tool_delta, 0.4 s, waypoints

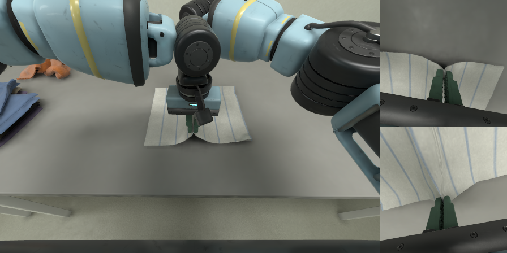R 22 306 478, 1 97 25, -100 -1 6, 4. L 8 306 239, 0 100 0, -100 0 6, 5. Base. Head 0 52. Camera 372, 0 78 62, 100 0 0

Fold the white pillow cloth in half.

R488483442502502508499 L501502440500500510499
